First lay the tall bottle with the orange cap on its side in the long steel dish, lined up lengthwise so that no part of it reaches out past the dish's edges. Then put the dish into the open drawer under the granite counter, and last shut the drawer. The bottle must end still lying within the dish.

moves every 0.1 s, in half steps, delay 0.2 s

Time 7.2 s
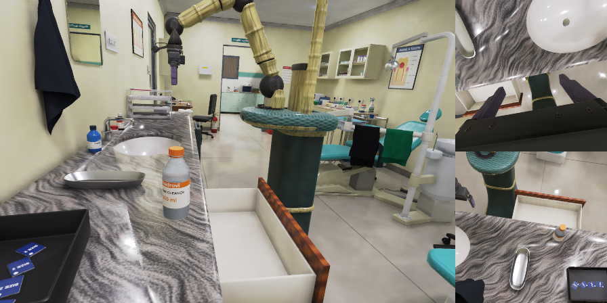C515 R440505539500600501483499599110e509412554

hold
R505506482498498501500
R512518456497496502500
R519528435492490506500
R523532422483480511500
R520530426478474514500
R519526432477474516500
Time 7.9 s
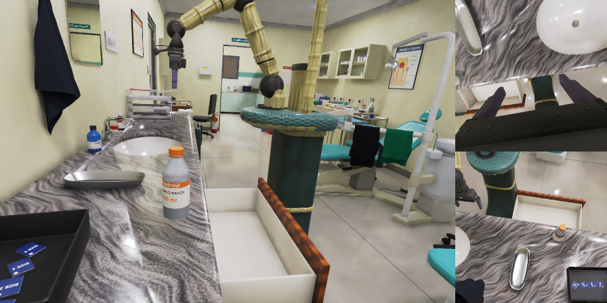C515 R443510528497600496477503597110e509412552

R517524436477474516500
R515524437477472516500
R515526437477472516500
R517526438477472516500
R518526437477472516500
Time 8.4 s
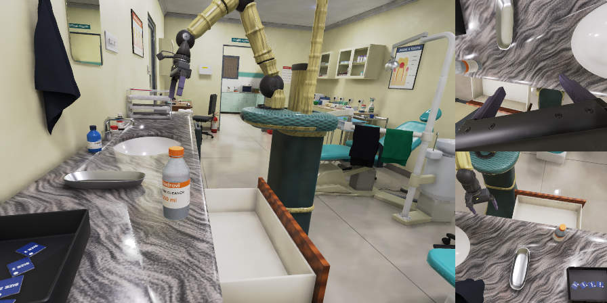C515 R447518510486595473452517586110e510412553

R517524436476472514500
R517524438476472514500
R515524440477474516500
R515524440477474516500
R515524437476472514500
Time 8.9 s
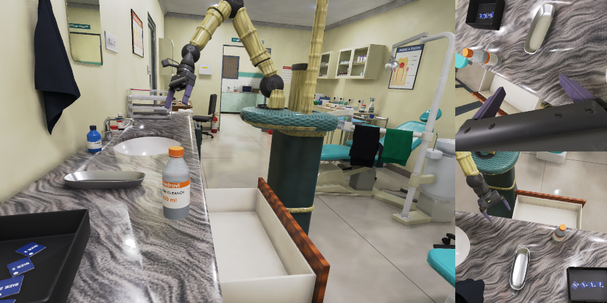C515 R451525492483585450429524566110e500417561

R514524438474472515500
R514524438475474517500
R515524437477474516500
R517524436477472516500
R515526437476472514500
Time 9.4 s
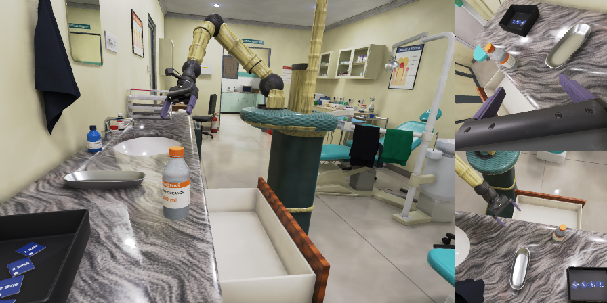C515 R455532475487570430411523540110e479436573

R515526440476472514500
R515526440477474516500
R517526438477474516500
R515526437477474516500
R514528438477472516500
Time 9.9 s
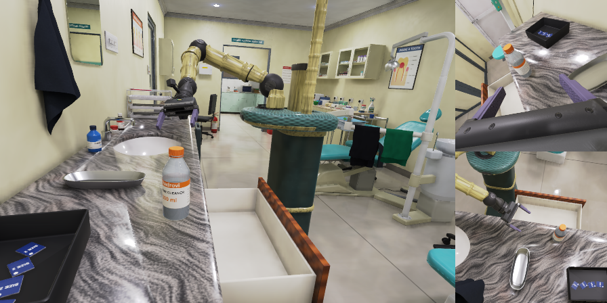C515 R459539458499552415402515511110e462464576

R515534432478474514500
R519542425480478513500
R522546421485484510500
R517546428493492504500
R513542441
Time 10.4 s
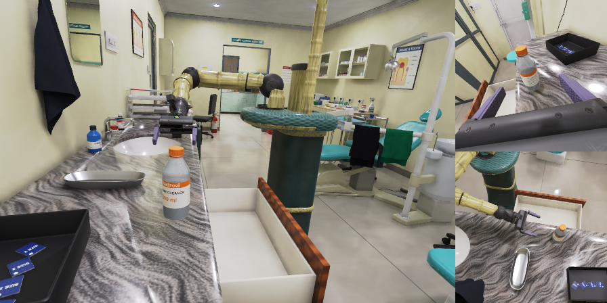C515 R464549438514536408401501485110e454496568

R509538456
R507526474
R503512491
hold
hold
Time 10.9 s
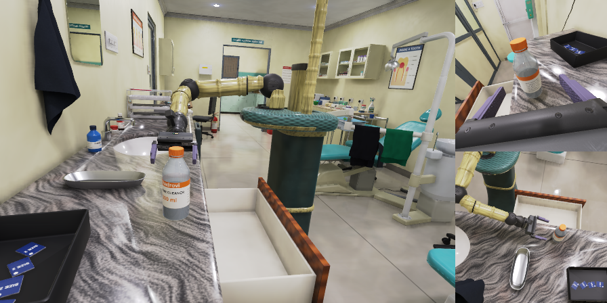C515 R467559426516535408402500483110e454510555

R501500497
R509508482
R519520463
R523528448
R523530441
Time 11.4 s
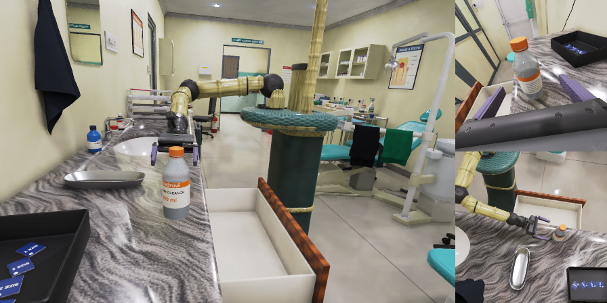C515 R468560423516535408402500483110e455511553

R519526446
R513522455
R507518464499500498500
R506514472
R503506486
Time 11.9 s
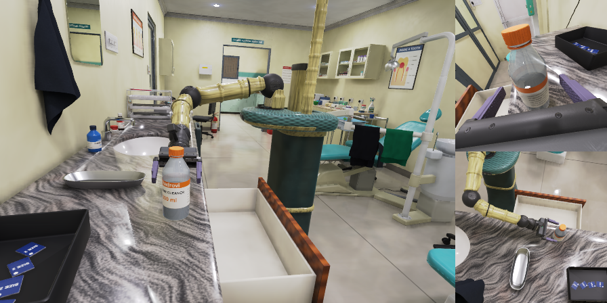C515 R473567409516535408402500482110e458518539

R502502496
hold
hold
R500498500500500500460
R500498500500500500460
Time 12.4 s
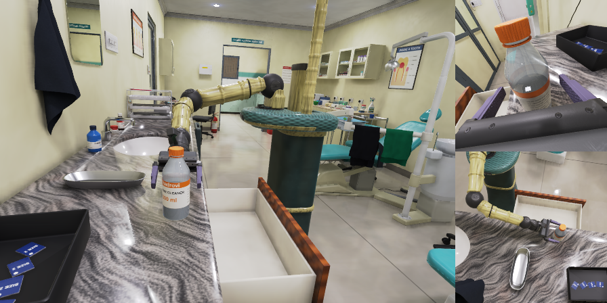C515 R473569406517534407402500482110e460521535

R500498500500500500460
R500500500500500500460
R500500500500500500490
R500500500500500500490
R499496503501500502490
R496476505
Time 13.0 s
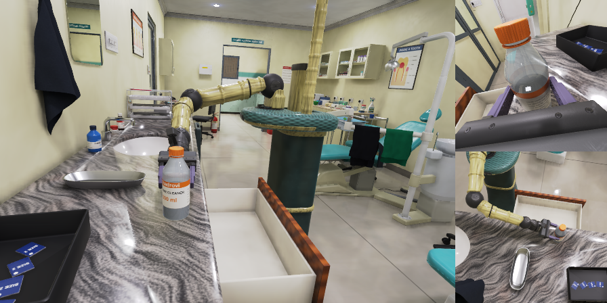C515 R473569406517534407402500482071e460521535

R489454509501498502500
R473446521504492509500
R455454530509486518500
R452470532514480522500
R460484529516478523500
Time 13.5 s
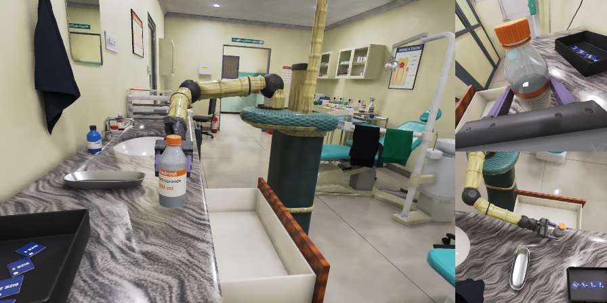C515 R469561409518538409402496479071e458511537

R466492528517480525500
R467494527517480525500
R466496528518478527500
R466498528517478525500
R467498529517480525500e508462483
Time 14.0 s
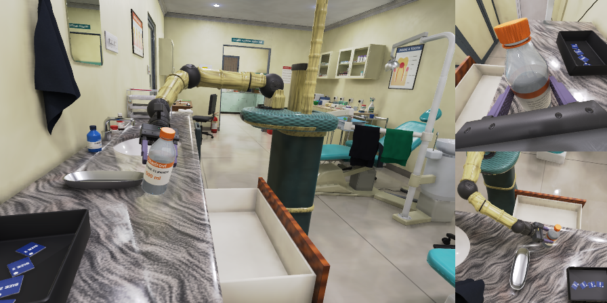C515 R458558418525557422411480458071e457495536

R464496529515480526500e509462482
R466496528516478528500e510468479
R466498528518478527500
R463498527517480525500
R462498526517480525500
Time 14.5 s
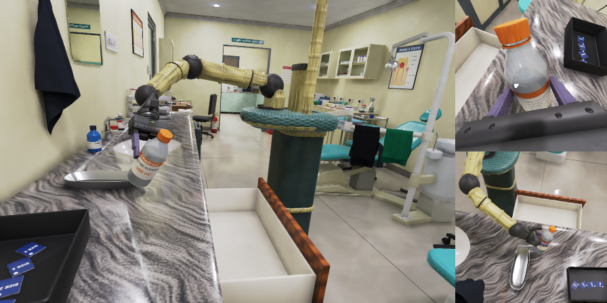C515 R448558425523575438429470437071e459485532

R461498524517480525500
R462498523517480525500
R461498521518478527500
R461496521518478527500
R460498519517480525500
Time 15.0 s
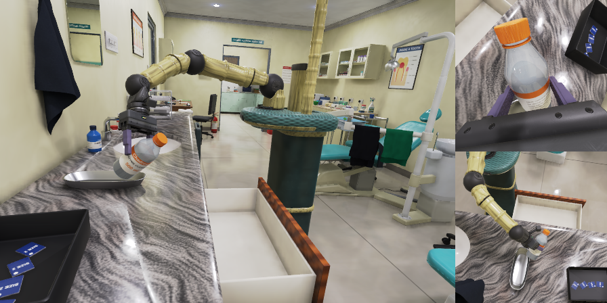C515 R437558432515588455450468420071e462481526

R457498519515480526500
R456498520516480528500
R457498519518478527500
R459498518518478527500
R459498518517480525500
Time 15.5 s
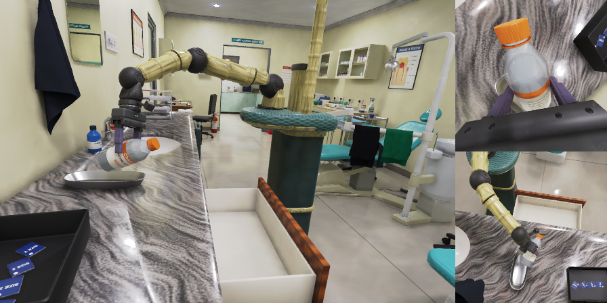C515 R426558438500596473475473407071e466479520

R457498519517480525500
R457502519518480527500
R457506519518480527500
R458512521517480525500
R458526523516480523500
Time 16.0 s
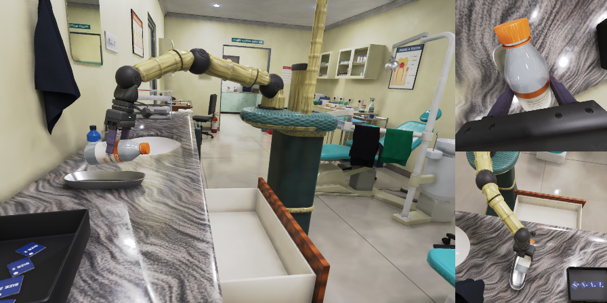C515 R414558443481597488499487401071e469480513

R461540521513484520500
R476546514506490513500
R490542507502496506500
R498524504
hold
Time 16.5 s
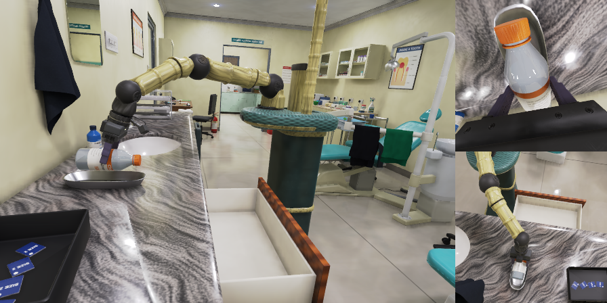C515 R405568448466594495515500401071e469486511

hold
hold
hold
hold
hold
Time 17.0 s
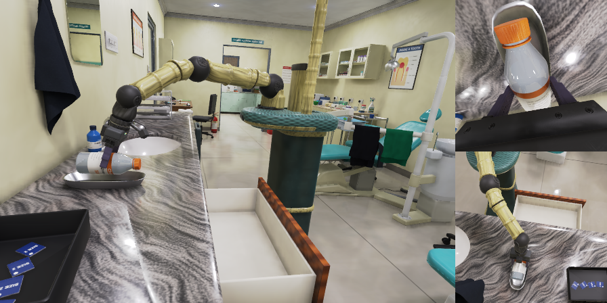C515 R405570448466594495515500401071e469488510

hold
hold
R496508501
R493518500
R492526498500498500500
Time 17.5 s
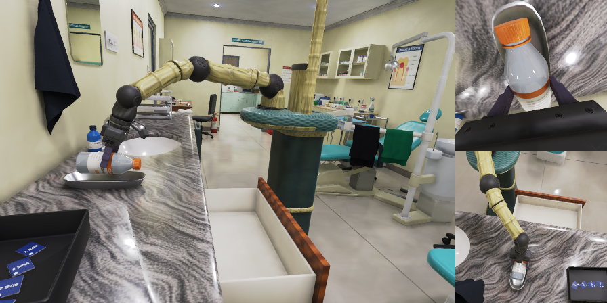C515 R404570448466594495515500401071e469488511

R493522497
R496520498
R499516498
R500512500
R500508500
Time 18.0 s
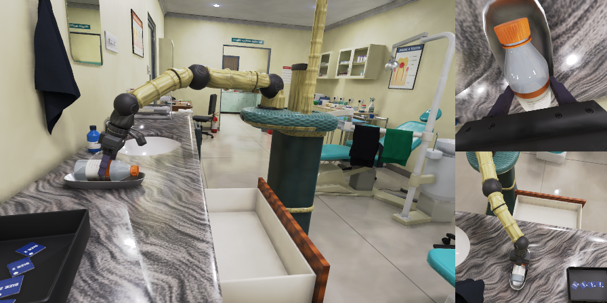C515 R403577448466594495516500401071e469495509

hold
hold
hold
R500498500500500500539
hold
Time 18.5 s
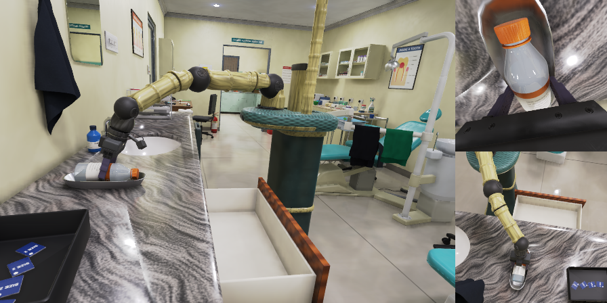C515 R403579447466594495516500401071e470497508

hold
hold
hold
hold
R498506501
R493516500
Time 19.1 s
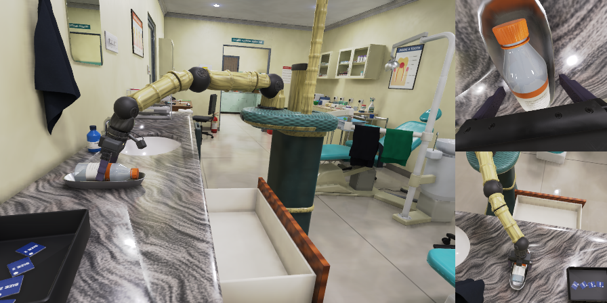C515 R403579447466594495516500401110e470498508

R492524498
R497526499
R500518500
R500508500
hold
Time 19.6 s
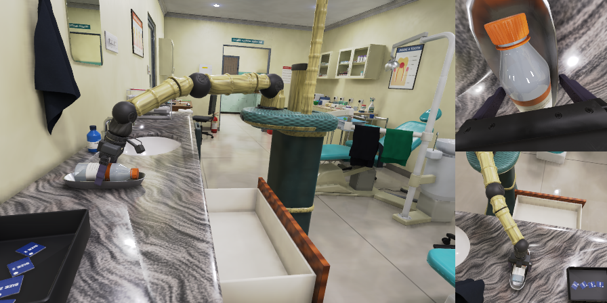C515 R401584447467594495516500401110e471504506

hold
hold
R501498502500500500460
R501498502500500500460
R498500501500500500460
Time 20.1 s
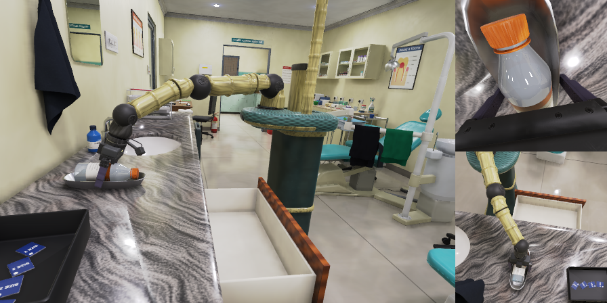C515 R401585447466594495516500401109e471505506

R498500501500500500490
R503486501500500500490
R507462500500500500490
R523446499498504501500
R552450502498508501500e490408521
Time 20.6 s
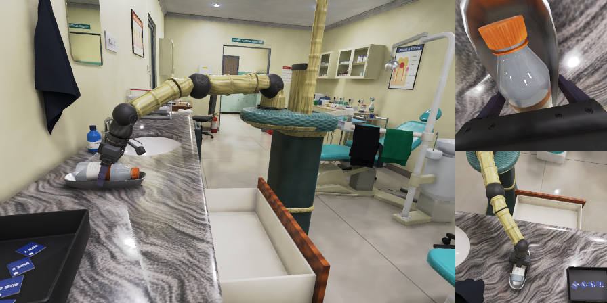C515 R402584447467594495516500401099e471504506

R573464504500512500500
R587478504502522499500
R597490505502532499500
R600496505502538499500
R598498507500540500500
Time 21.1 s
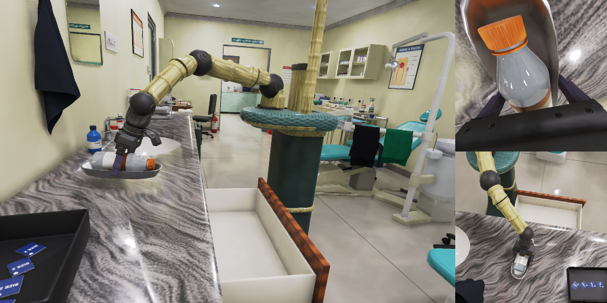C515 R418575448466594499502499400099e471482509

R593498505500538500500
R594496504502538499500
R594496504502538499500e538476470
R594498504502538499500e537480473
R593498505500538500500e539480472
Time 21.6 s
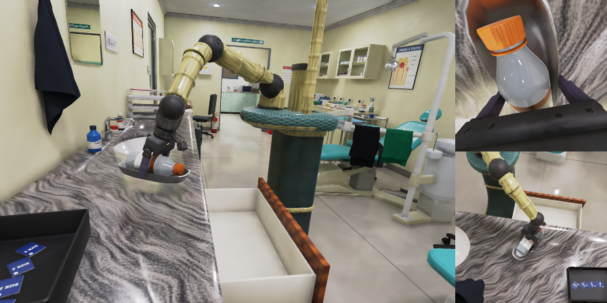C515 R444575449468594511466499406099e482469501

R594496507500538500500
R595496506502538499500
R594498507502538499500
R593498505502538499500
R593496505500538500500
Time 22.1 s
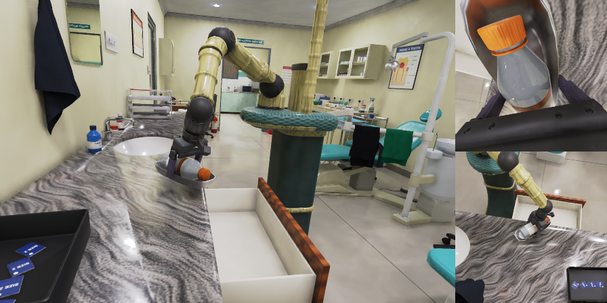C515 R469575450474594522434500425099e492464493

R594496504500538500500
R593496505502538499500
R594498507502538499500
R591504507500538500500
R591520507500536500500
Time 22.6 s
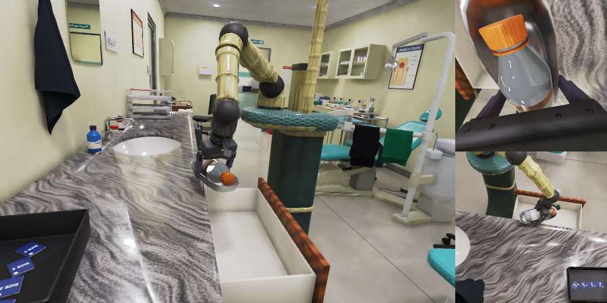C515 R494575451483594530412499453099e503461486

R587540507501534497500e524528474
R567568503501524497500e518552469
R544592502500514500500e514570467
R523604502e513586465
R508606502
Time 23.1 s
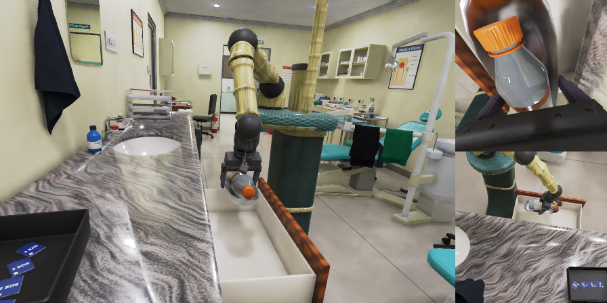C515 R515588452493594534402500480099e511466479

R503604501
R500600500
R500590500500500500500
R500580500
R499564498
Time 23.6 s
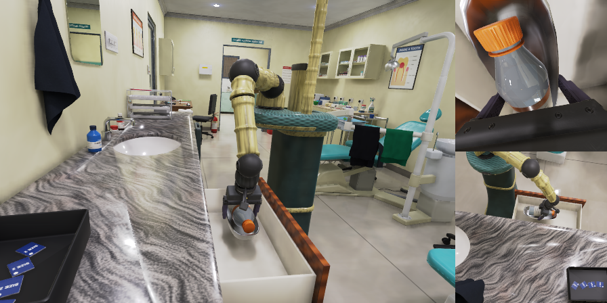C515 R517617452493594534402499482099e513491472

R500552500
R500534500
R501524502
R500510500
hold
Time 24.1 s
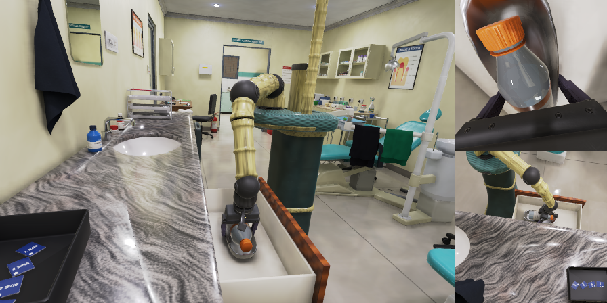C515 R517632452493594534402499482099e515508471

hold
R499498498500500500500
hold
hold
hold
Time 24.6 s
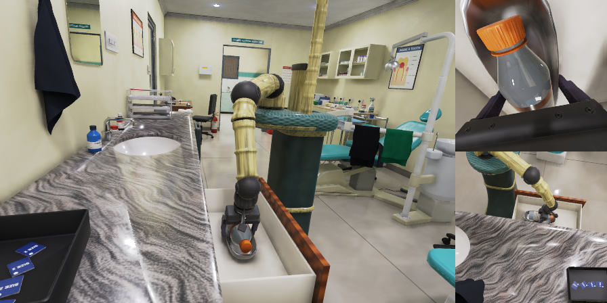C515 R517632452492594534402498482099e516508471

R500496500
hold
hold
hold
hold
R500500500500500500511
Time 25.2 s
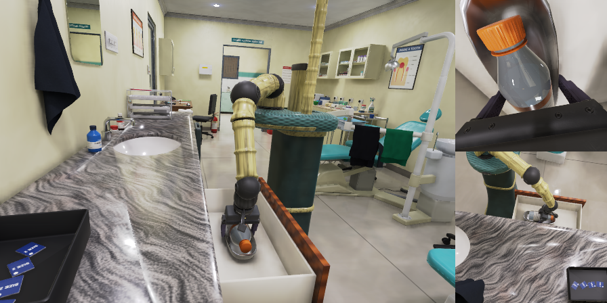C515 R517632452492594534402498482099e516508471

hold
hold
hold
hold
hold
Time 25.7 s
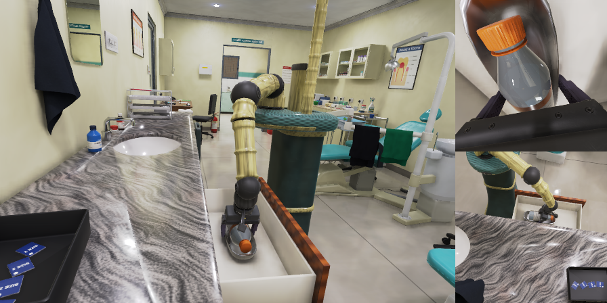C515 R517632452492594534402498482101e516508471

R501486502
R502464503
R502440503
R501422502
R500412500499500503500
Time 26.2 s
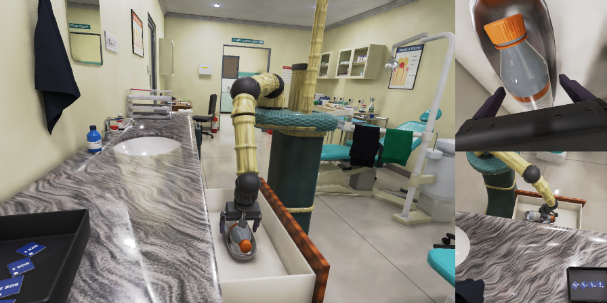C515 R517627452492594533402498482110e515505471

R500406500498498504500
R501408502496498508500
R502414503492498513500
R512426507491498516500
R523442513492498513500
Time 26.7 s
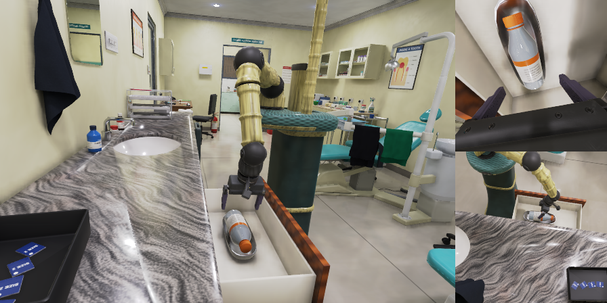C515 R517603452487595530402493481110e517481472

R531462518492498510500
R532480519496498508500
R527492516
R513498508
hold
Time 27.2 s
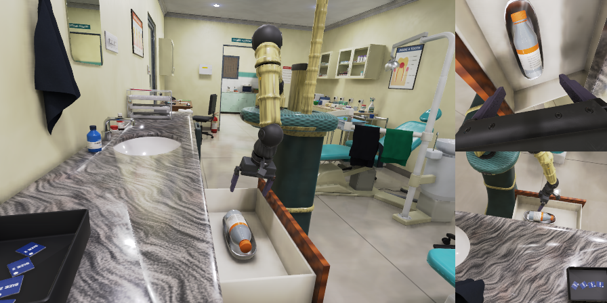C515 R524591456477595523404482480110e530464473

hold
hold
hold
R527500508498498504460
R557500520494498509460
R579498532488496518460e611484498
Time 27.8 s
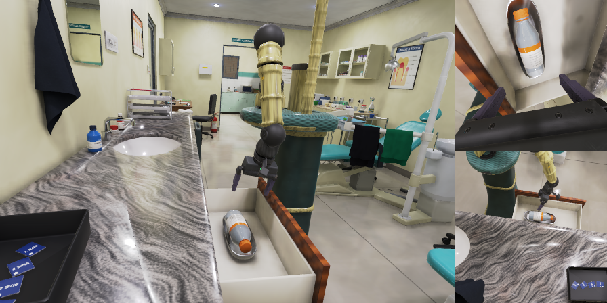C515 R525591456477595524404482480110e532463473

R586498539483496526460e632488503
R588500542480496528460e645498512
R588504542480494528460e654512522
R583520541481494529471e654536525
R572540536479496531500e628564518
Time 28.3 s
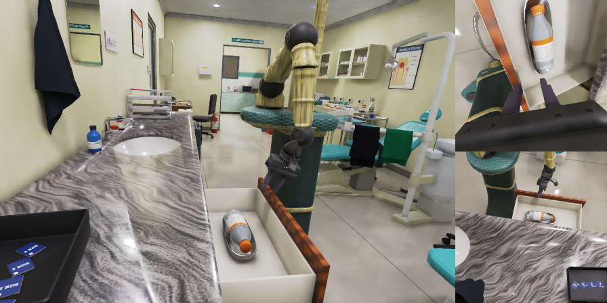C515 R545591464460591511409463480028e562461473

R547568524478496529500e585598501
R524590511480496528500e550624488
R507598503484496523500e516634480
R494592499488498515500e482622476
R471568496493500507500e456586474
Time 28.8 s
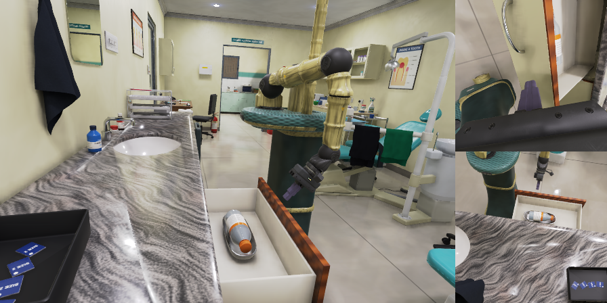C515 R561605471437577493424436485000e591482474

R451544492e459548482
R447520489e468518488
R447504489500498500500e471504488
R433500487499498506500
R411504482498500511500
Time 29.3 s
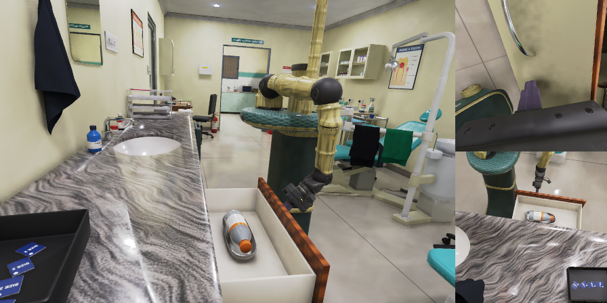C515 R553622470431571489430430488000e583502469

R395504479497502517500
R386506480496502519500
R386506480496500519500
R383506480499500520500
R383506480499502520500
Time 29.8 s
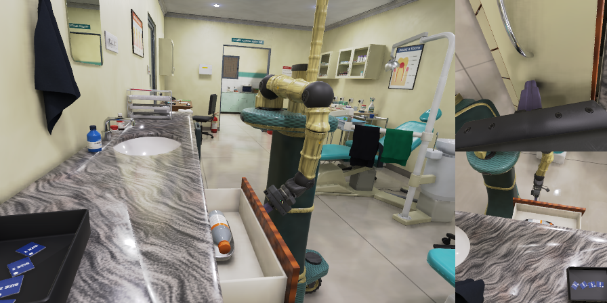C515 R531622466424563486438422489000e575506467

R384506481496502519500
R387506482495502518500
R391506484497502517500e459546503
R403504485499502510500e461532502
R419504487501500504500
